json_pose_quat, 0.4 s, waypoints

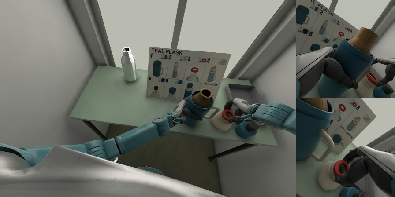R 505 -306 98, 0 0 -100, 99 11 0, 52, tips 15 11 124, 24 79 125, 7 79 125. L 479 -147 111, 22 -93 -30, -97 -23 -1, 96, tips 16 0 126, 21 -116 116, 5 -114 123. Camera 133 18 642, 55 14 -83, 25 -97 0
{"right": {"position": [0.505, -0.306, 0.098], "rotation": [0.002, -0.666, -0.746, 0.001], "gripper": 0.052, "thumb": [0.015, 0.011, 0.124], "index": [0.024, 0.079, 0.125], "middle": [0.007, 0.079, 0.125]}, "left": {"position": [0.479, -0.147, 0.111], "rotation": [0.364, 0.632, -0.503, 0.464], "gripper": 0.096, "thumb": [0.016, 0.000, 0.126], "index": [0.021, -0.116, 0.116], "middle": [0.005, -0.114, 0.123]}}

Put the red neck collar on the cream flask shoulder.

{"right": {"position": [0.504, -0.306, 0.098], "rotation": [0.001, -0.671, -0.741, -0.001], "gripper": 0.053, "thumb": [0.015, 0.010, 0.124], "index": [0.024, 0.080, 0.125]}, "left": {"position": [0.478, -0.147, 0.108], "rotation": [0.365, 0.633, -0.504, 0.462], "gripper": 0.085, "thumb": [0.015, -0.049, 0.122], "index": [0.021, -0.102, 0.121], "middle": [0.004, -0.082, 0.125]}}
